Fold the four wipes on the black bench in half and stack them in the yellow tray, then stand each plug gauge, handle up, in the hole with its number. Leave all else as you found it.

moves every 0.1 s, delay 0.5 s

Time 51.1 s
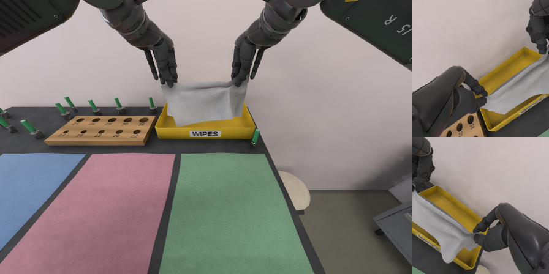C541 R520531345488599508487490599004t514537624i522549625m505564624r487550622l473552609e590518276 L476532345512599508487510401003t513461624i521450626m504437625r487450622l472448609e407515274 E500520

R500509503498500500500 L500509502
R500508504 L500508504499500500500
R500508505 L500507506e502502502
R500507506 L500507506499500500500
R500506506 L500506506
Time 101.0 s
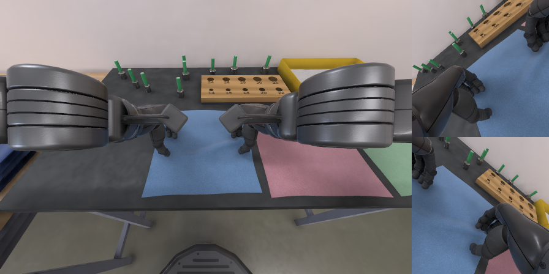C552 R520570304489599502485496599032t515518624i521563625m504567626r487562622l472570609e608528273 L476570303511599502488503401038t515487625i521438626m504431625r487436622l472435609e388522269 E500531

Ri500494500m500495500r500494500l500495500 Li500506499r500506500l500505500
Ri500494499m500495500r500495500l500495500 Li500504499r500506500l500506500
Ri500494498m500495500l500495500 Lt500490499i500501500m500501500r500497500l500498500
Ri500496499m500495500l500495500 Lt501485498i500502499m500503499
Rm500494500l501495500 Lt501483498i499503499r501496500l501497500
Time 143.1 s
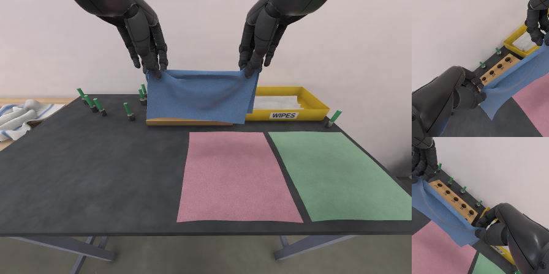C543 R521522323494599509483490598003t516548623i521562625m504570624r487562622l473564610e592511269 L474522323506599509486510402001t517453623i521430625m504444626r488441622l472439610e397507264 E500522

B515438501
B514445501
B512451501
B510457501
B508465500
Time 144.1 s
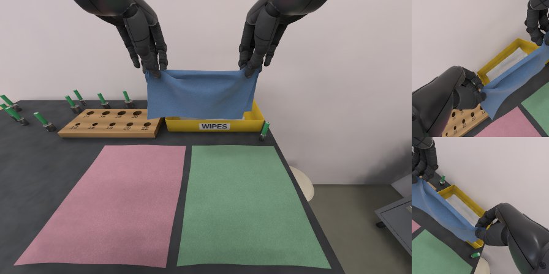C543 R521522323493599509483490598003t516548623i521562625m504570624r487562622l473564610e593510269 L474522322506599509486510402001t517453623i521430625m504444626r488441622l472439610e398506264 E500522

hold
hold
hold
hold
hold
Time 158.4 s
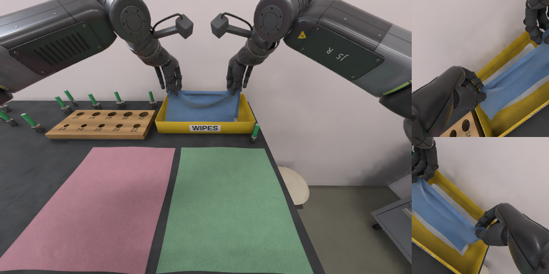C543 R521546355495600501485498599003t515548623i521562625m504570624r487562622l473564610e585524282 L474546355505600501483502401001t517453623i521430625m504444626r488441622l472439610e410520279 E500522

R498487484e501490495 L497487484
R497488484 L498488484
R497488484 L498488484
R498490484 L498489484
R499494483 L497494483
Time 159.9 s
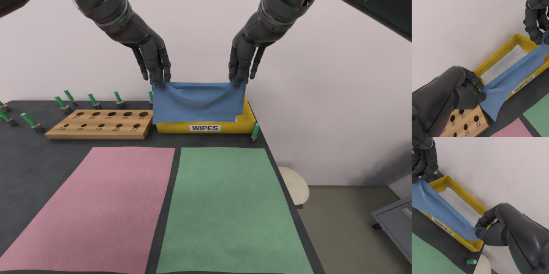C543 R518532333495600502485498599003t515548623i521562625m504570624r487562622l473564610e590514275 L471532333505600501483502401001t517453623i521430625m504444626r488441622l472439610e401513270 E500522

R500510499 L500510499
R500510499 L500510498
R501511500 L500510499
R501508504 L501508505
R502504510 L502503510
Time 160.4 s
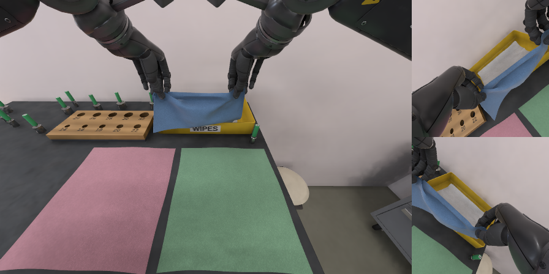C543 R518537331495600501485498599003t515548623i521562625m504570624r487562622l473564610e592517275 L471537331505600501483501401001t517453623i521430625m504444626r488441622l472439610e399514269 E500522

R502501513 L503501513
R503501514 L502501513
R503501513 L502501513
R503500513 L502501513
R502500513 L502500513
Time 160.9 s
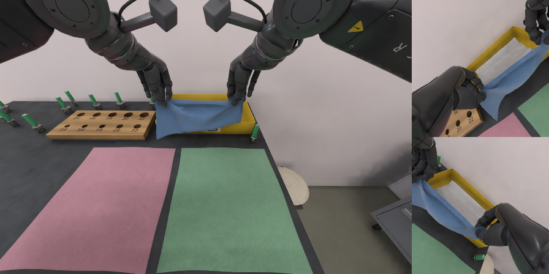C543 R518543332495600501485498599003t515548623i521562625m504570624r487562622l473564610e593520276 L472543332505600501483501401001t517453623i521430625m504444626r488441622l472439610e398517271 E500522

R502500513 L503501513
R502501512 L502501513
R502501512 L502501513e509499505
R502503511 L502502511
R501504509 L502503509
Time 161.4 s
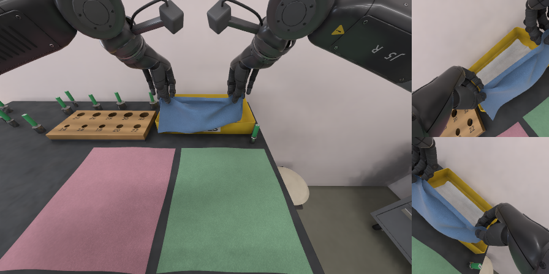C543 R519544338495600501485498599003t515548623i521562625m504570624r487562622l473564610e592521277 L472544338505600500483501401001t517453623i521430625m504444626r488441622l472439610e401518273 E500522

R501504508 L501504508
R501504507 L501504507
R501504508 L501504507
R501504508 L501504507
R501504508 L501504508
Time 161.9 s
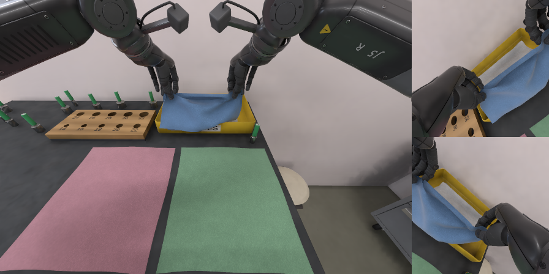C543 R520544344495600501485498599003t515548623i521562625m504570624r487562622l473564610e590522279 L473544344505600500483501401001t517453623i521430625m504444626r488441622l472439610e405518275 E500522

R501504507 L500504508
R501504507 L501504508
R501504507 L501505507
R501503506 L501504506
R501502504 L501502504
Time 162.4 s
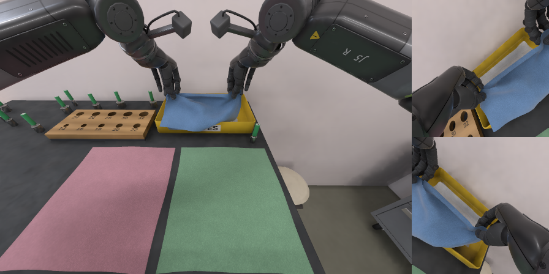C543 R520547348495600501485498599003t515548623i521562625m504570624r487562622l473564610e589523280 L474547348505600500483501401001t517453623i521430625m504444626r488441622l472439610e406519277 E500522

hold
R500499500
hold
L499499499
hold
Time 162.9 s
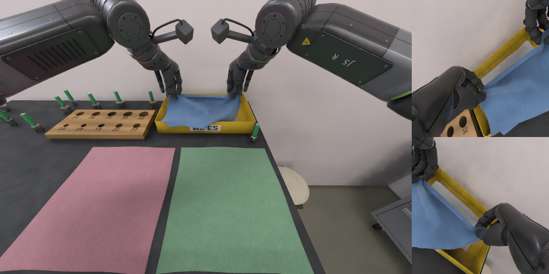C543 R521549352495600501485498599003t515548623i521562625m504570624r487562622l473564610e588525281 L474549353505600500483501401001t517453623i521430625m504444626r488441622l472439610e408521278 E500522

hold
hold
hold
R500495498 L500495499
R500491498 L500491498
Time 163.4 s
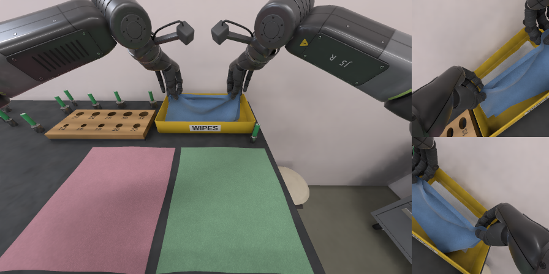C543 R521550353495600501485498599003t515548623i521562625m504570624r487562622l473564610e587525281 L475550353505600501483501401001t517453623i521430625m504444626r488441622l472439610e409521279 E500522

R500485498 L501485498
R500482498 L500481497
R500479498 L500479498
R501480498 L500479498
R501479498 L501479498501500500500
R500479497 L501479498e507489498
R500479497 L500479497
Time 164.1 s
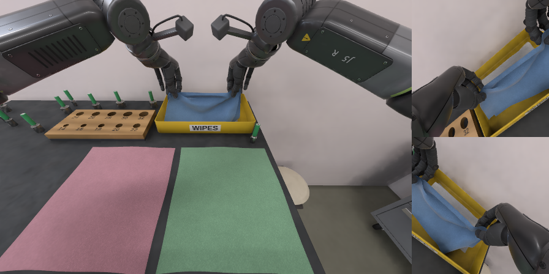C543 R521546353495600501485498599003t515548623i521562625m504570624r487562622l473564610e586523281 L474546353505600501483501401001t517453623i521430625m504444626r488441622l472439610e410519278 E500522

R500481497 L500481497
R501487495 L500487495
R500495493 L500495493
R500500491 L500500491
R500501490 L500500490
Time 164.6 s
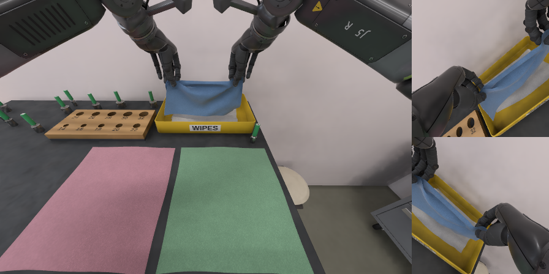C543 R521538352495600501485498599003t515548623i521562625m504570624r487562622l473564610e584519280 L475538353505600501483502401001t517453623i521430625m504444626r488441622l472439610e412516278 E500522

R500500490 L500500490
R500500491 L500500490
R500500492 L500501492
R500500494 L500500494
R500500496
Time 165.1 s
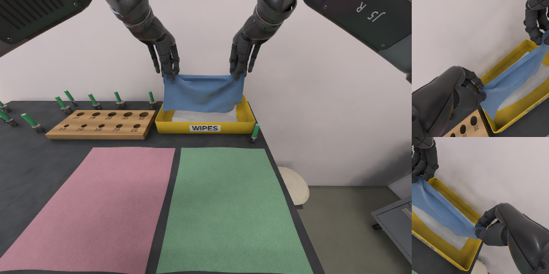C543 R521533350495600501485498599003t515548623i521562625m504570624r487562622l473564610e584517279 L475533350505600501483502401001t517453623i521430625m504444626r488441622l472439610e411514276 E500522

L500499498
hold
hold
hold
hold
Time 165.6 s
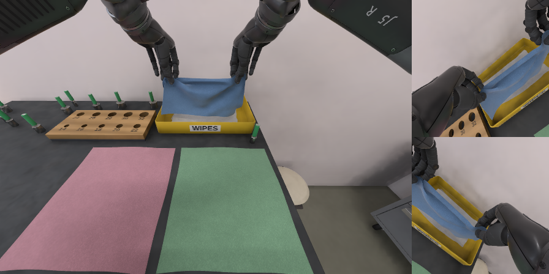C543 R521534347495600501485498599003t515548623i521562625m504570624r487562622l473564610e586517279 L475534347505600502483502401001t517453623i521430625m504444626r488441622l472439610e409514276 E500522

hold
R500498503 L500498502
R501498507501500500500 L500498507
R501498513 L500498512501500500500
R501499516502500501500 L500499516502500500500
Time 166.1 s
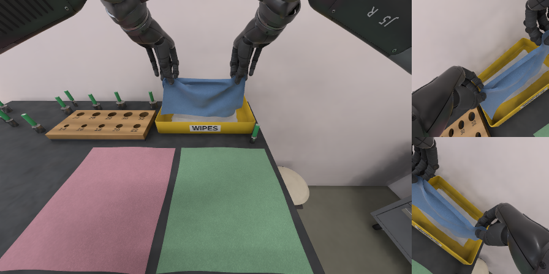C543 R521534347495600501485498599003t515548623i521562625m504570624r487562622l473564610e586518279 L475534347505600501483502401001t517453623i521430625m504444626r488441622l472439610e409514276 E500522

R500498518 L500498518
R500498519502500500500 L500498519502500499500
R500497519502500500500 L501498519502500499500
R500498518502500500500 L500498519
R501498518 L500498519502499500500
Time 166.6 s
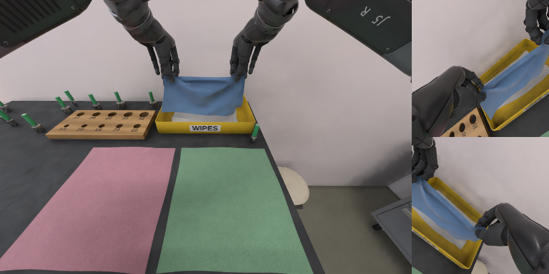C543 R521534351494600502485497599003t515548623i521562625m504570624r487562622l473564610e584518280 L475534351505600502483503401001t517453623i521430625m504444626r488441622l472439610e412514277 E500522

R501498518502500500500 L500498518e515501505
R500498519 L500498518502500500500e516500505
R500498519503500500500 L500497518502500500500
R500498518 L500498518502500500500
R501498518502500501500 L500499518502500500500
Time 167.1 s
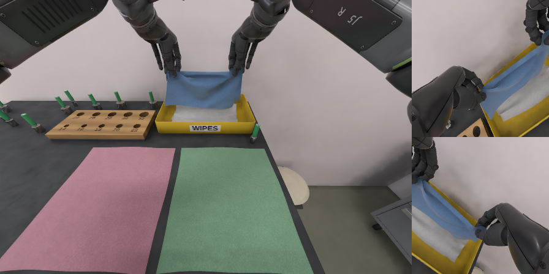C543 R521533361494600505485495599003t515548623i521562625m504570624r487562622l473564610e578518282 L475533361506600505484505402001t517453623i521430625m504444626r488441622l472439610e418516280 E500522

R500498518502500501500 L500498518502500500500
R501499517 L500498517502500500500
R500502511 L500502511
R500505505 L500505504
R500507500 L500507500
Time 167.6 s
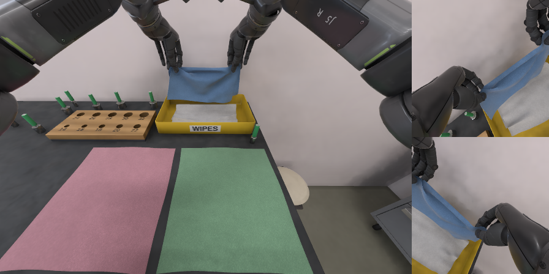C543 R521533370494600507485492598003t515548623i521562625m504570624r487562622l473564610e573519284 L475533370506600507484508402001t517453623i521430625m504444626r488441622l472439610e424516282 E500522

R500507499 L500507499500500500500
R501507499 L500508500
R500508500499500500500 L500508500499500500500
R500509500 L500508500
R500508499499500499500 L500508499
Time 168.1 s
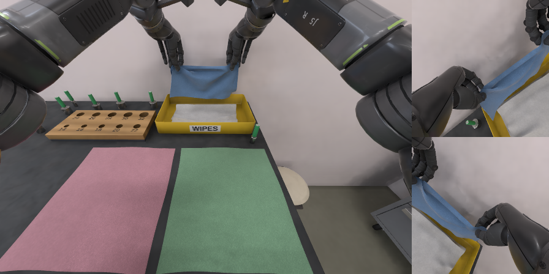C543 R521535376493599508485491598003t515548623i521562625m504570624r487562622l473564610e566519285 L475535376506599508484509402001t517453623i521430625m504444626r488441622l472439610e431517284 E500522

R500506497499500499500 L500506497499500500500
R500504495 L500505495
R500504494499500500500 L499504494
R500504494499500500500 L499505494499500500500
R500505495 L500504494
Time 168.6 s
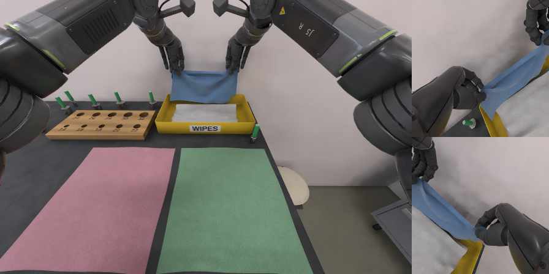C543 R521539377493599508485491598003t515548623i521562625m504570624r487562622l473564610e567522286 L475539377506600507484508402001t517453623i521430625m504444626r488441622l472439610e430519285 E500522

R500505495499500500500 L501504494498500500500
R501505495499500500500 L500504495
R500504494498500500500 L500504495
R500504493 L500504493499500500500
R500503491 L500504491
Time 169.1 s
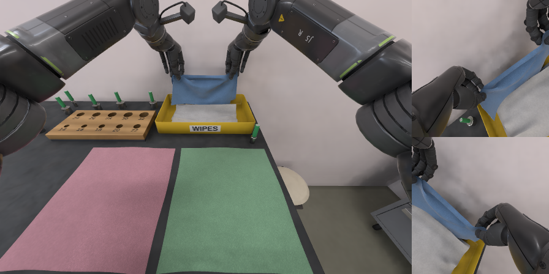C543 R521542375494600506485493599003t515548623i521562625m504570624r487562622l473564610e569523286 L475542375506600506483507402001t517453623i521430625m504444626r488441622l472439610e427521285 E500522

R500503490499500500500 L500503490e494499499
R500503490 L500503490499500501500
R500503491 L499502491
R501502491499500500500 L500502491499500500500
R500503490 L500503491
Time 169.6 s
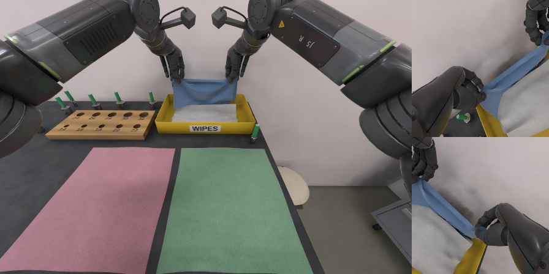C543 R521545372494600504485495599003t515548623i521562625m504570624r487562622l473564610e572524286 L475545372506600503484504401001t517453623i521430625m504444626r488441622l472439610e424522285 E500522

R499504490 L500504491499500500500
R500503491499500500500 L499504491
R500503491e504498498 L500503490499500500500
R500504492e504498498 L500504491
R500504492e505502499 L500504492t499493497
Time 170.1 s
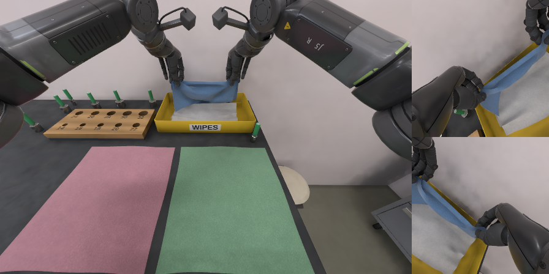C543 R521546368494600502485497599003t515548623i521562625m504570624r487562622l473564610e576524285 L475545368506600502484503401001t517453623i521430625m504444626r488441622l472439610e421520283 E500522

R501506493 L500506493
R500506494 L500506494
R500504494 L500504494
R500504492 L500505493
R501505492 L500505492
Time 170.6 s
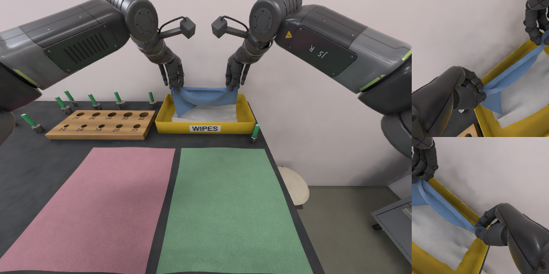C543 R521549365494600502485498599003t515548623i521562625m504570624r487562622l473564610e579525284 L475549365506600501484502401001t517453623i521430625m504444626r488441622l472439610e417521283 E500522

R500506493 L500506493
R500505495 L499504495
R500503496 L500503496
L500501497
hold
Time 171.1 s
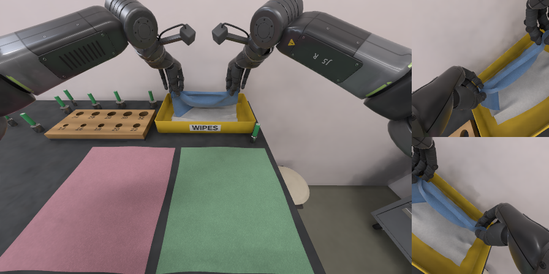C543 R521551362494600501485498599003t515548623i521562625m504570624r487562622l473564610e582526284 L475552362506600501484502401000t517452623i521430625m504444626r488441622l472439610e414522282 E500522

hold
hold
R500497500 L500497500500502500500
R500495502501500500500 L500494502501503500500
R500492505502500500500 L500491505502505500500
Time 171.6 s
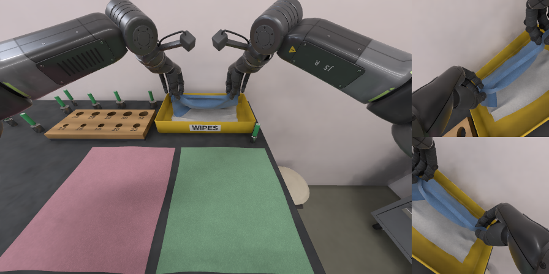C543 R521553360494600501485498599003t515548623i521562625m504570624r487562622l473564610e584527283 L475554360506600501484502401000t517452623i521430625m504444626r488441622l472439610e412523281 E500522

R500490507 L500489507502507500500
R500488508502500500500 L500489508502508499500
R499487507502500500500 L500488508502508499500
R499488507503500500500 L500488508503507499500
R500488507503500500500 L500488508503508499500
R500488508503500500500 L500488508502508499500
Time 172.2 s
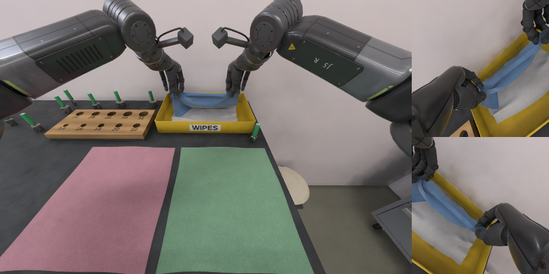C543 R521552362494600503485497599003t515548623i521562625m504570624r487562622l473564610e584527283 L475552362506600502479503402000t517452623i521430625m504444626r488441622l472439610e412523281 E500522

R500488508 L500488508502508500500
R500488508502500500500 L500488508502508500500
R501489507502500500500 L500489507503508499500
R500490506503500501500 L500491506502509499500
R500492505503500501500 L499492505502509498500
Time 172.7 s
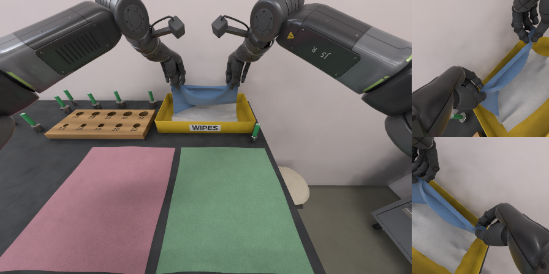C543 R521546367494600506485493599003t515548623i521562625m504570624r487562622l473564610e580524284 L475546367508600505465507407000t517452623i521430625m504444626r488441622l472439610e415524283 E500522

R500493504503500500500 L498493505502510498500
R500493504503500500500 L499493504503511498500
R500493504503500500500 L499493504503511499500
R500493504503500501500 L499493504503511499500
R500493504503500501500 L499493504502511498500
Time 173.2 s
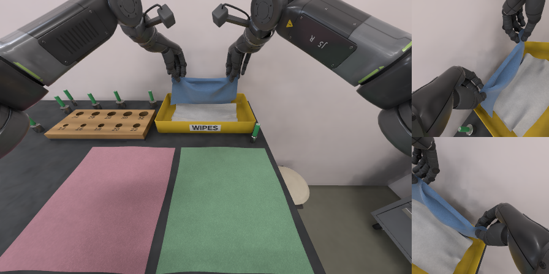C543 R521542371493599510485489598003t515548623i521562625m504570624r487562622l473564610e576523284 L475542371510599507452511413000t517452623i521430625m504444626r488441622l472439610e420525284 E500522

R500493504503500501500 L499493504502511498500
R500493504503500500500 L498493504502510498500
R500493504503500500500 L499493504502510499500
R500494503 L499494502502508499500
R501495502502500500500 L500496500502507499500
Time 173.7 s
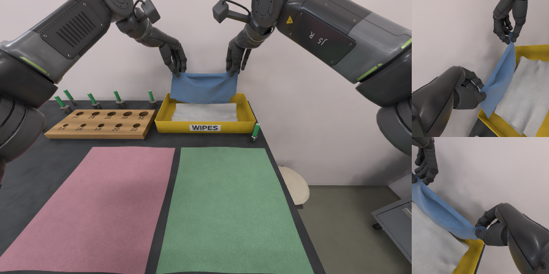C543 R521539373493599514485485598003t515548623i521562625m504570624r487562622l473564610e575522284 L474539374513599509439515423000t517452623i521430625m504444626r488441622l472439610e423526286 E500522

hold
hold
hold
hold
hold
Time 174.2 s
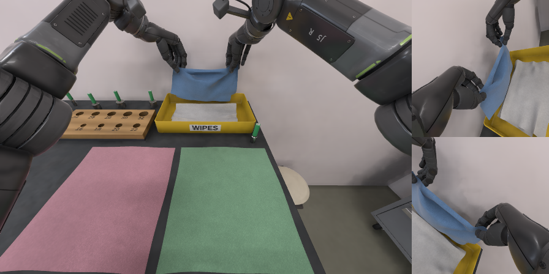C543 R521537376493598518485481597003t515548623i521562625m504570624r487562622l473564610e574522284 L474536376517598509427519434000t517452623i521430625m504444626r488441622l472439610e434523287 E500522

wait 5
R500500499 L500501496
R500501499 L500503496
R500502499 L500506496
R500502498500501501500 L501507496
R500503498 L500508496
R500503498 L501508496
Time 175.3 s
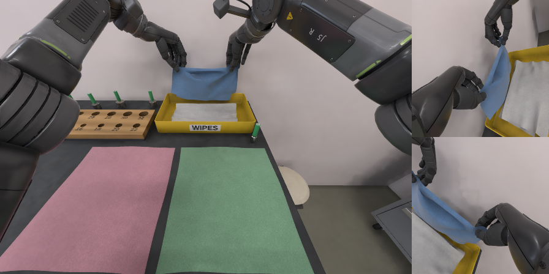C543 R521536376493598519485480597003t515548623i521562625m504570624r487562622l473564610e574522284 L474536377518598510426520436000t517452623i521430625m504444626r488441622l472439610e438522287 E500522

R500503499 L500508497
R500503499 L501508497
R500503499 L500508497499500499500
R500503498 L501508497
R500504497499500500500 L500507496499501500500
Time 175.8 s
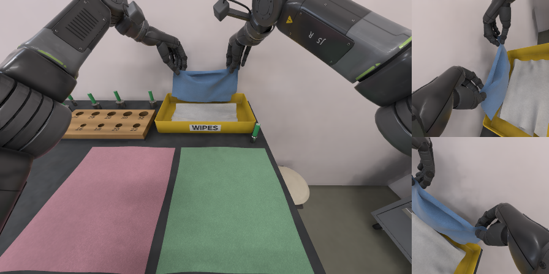C543 R521538376492598519486480597003t515548623i521562625m504570624r487562622l473564610e575523285 L474539376518598510426520436000t517452623i521430625m504444626r488441622l472439610e431526288 E500522

R501505495498500500500 L500507495499501502500e500501499
R500506494498500500500 L500506495499500502500
R500506493498500500500 L501505495499500502500
R500507493497500500500 L501506495499500502500
R500506494 L501507495498500502500
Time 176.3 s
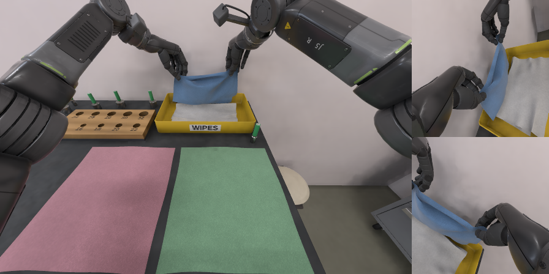C543 R521540376492598519486480597003t515548623i521562625m504570624r487562622l473564610e576523285 L474544376519598509426520436000t517452623i521430625m504444626r488441622l472439610e428530288 E500522

R500504493498500499500 L500505493
R500503491 L500503490499499501500
R500503490498500500500 L499502489499498501500
R500503490 L500502489499498501500
R501504491498500500500 L500503490499498501500
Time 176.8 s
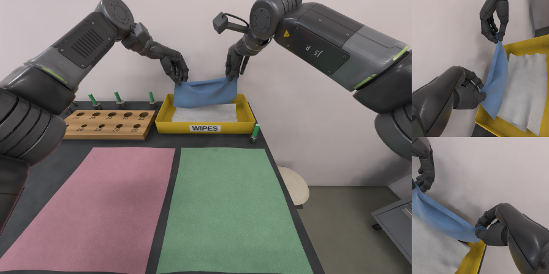C543 R521544374492599515486484598003t515548623i521562625m504570624r487562622l473564610e577525285 L474548375515599507425516436000t517452623i521430625m504444626r488441622l472439610e426531288 E500522

R500504491 L501504490499499501500
R500503491498500500500 L500503490499499501500
R500503490 L500503490499499501500
R500503490498500500500 L500502490499498501500
R500504490 L501503490499498501500
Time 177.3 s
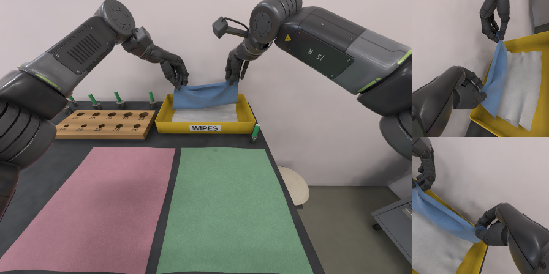C543 R521546370492599512486487598003t515548623i521562625m504570624r487562622l473564610e580525284 L474550371514599505426513434000t517452623i521430625m504444626r488441622l472439610e421532287 E500522

R500504492498500499500 L500503491499497501500
R500505493 L500504492499496501500
R500505493498499500500 L500504493498496501500
R500506493 L500504493498495501500
R501505494498500500500 L501503492499495501500
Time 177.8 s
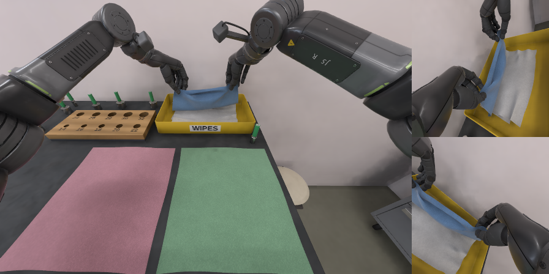C543 R521548366493599510486489598003t515548623i521562625m504570624r487562622l473564610e582526284 L474552367512599504428511432000t517452623i521430625m504444626r488441622l472439610e416533286 E500522

R500505494 L501503492499495501500
R500505493498500499500 L500503493499495502500e497498498
R500506493 L500504493499495501500e497498499
R500505495498500500500 L500503494499496501500e497498498
R500503496 L500502495
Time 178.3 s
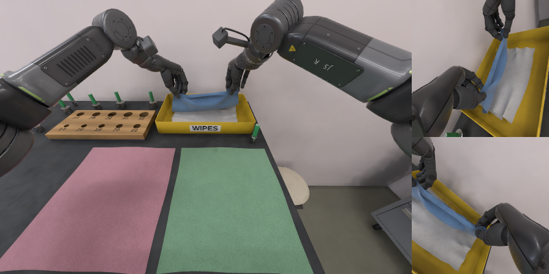C543 R521551363493600507485492599003t515548623i521562625m504570624r487562622l473564610e584527283 L474554364510599502432508427000t517452623i521430625m504444626r488441622l472439610e412534284 E500522

L500500497500499501500
hold
hold
hold
hold
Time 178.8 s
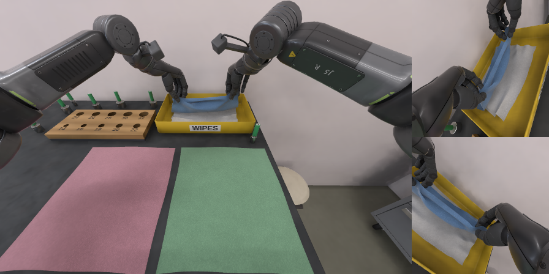C543 R521554360494600504485495599003t515548623i521562625m504570624r487562622l473564610e585528283 L474556361508600501438506422000t517452623i521430625m504444626r488441622l472439610e409533283 E500522

L500498499
L501498500
hold
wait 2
R500500498 L499500498500499500500
R500502496 L499501496500498500500
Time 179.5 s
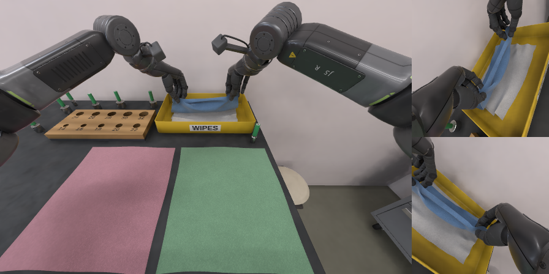C543 R521555360494600504485495599003t515548623i521562625m504570624r487562622l473564610e586528283 L474556360507600501439505421000t517452623i521430625m504444626r488441622l472439610e409532283 E500522

R500504495 L500503495499496500500
R500505494499500499500 L501505494499495500500
R501506494 L500505494499495501500
R501506494 L500506493499495501500
R500506494 L500505493499495501500
R499506494499499500500 L500505493499495501500
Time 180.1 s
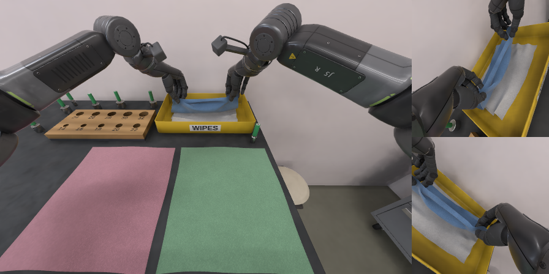C543 R521555359494600504485495599003t515548623i521562625m504570624r487562622l473564610e586528283 L474557360507600501440505420000t517452623i521430625m504444626r488441622l472439610e409532282 E500522

R500506494 L500505494500495501500
R500506494 L500505494500495500500
R500506495499500499500 L500505494499496500500
R500505495 L500504495499496500500
R500504496 L500503496499497501500
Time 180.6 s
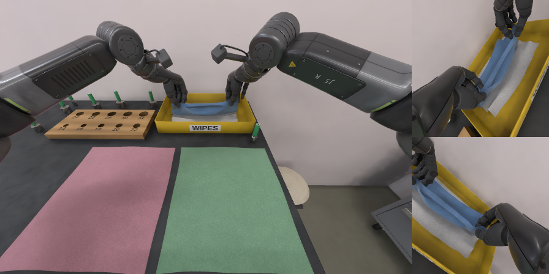C543 R521559357495600503485496599003t515548623i521562625m504570624r487562622l473564610e588529282 L474560357506600499447503415000t517452623i521430625m504444626r488441622l472439610e406532281 E500522

R500504496 L500503496500497501500
R500504496499500500500 L500503496500497500500
R500504496 L500504497499496500500
R500504496 L500504497499496500500
R500504497 L501503496499497501500
